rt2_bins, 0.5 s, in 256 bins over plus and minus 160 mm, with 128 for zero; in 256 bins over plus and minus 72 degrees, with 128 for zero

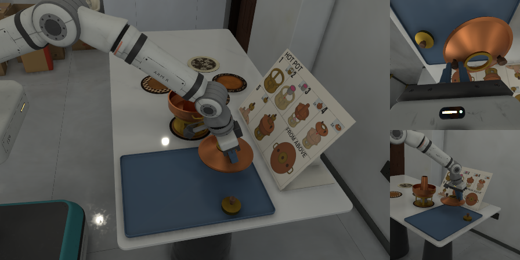R 816 -173 121, 38 3 -93, -8 100 0, 17. Camera 578 -790 771, 14 74 -65, 99 -14 6

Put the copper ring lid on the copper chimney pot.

0 116 162 213 128 128 128 255
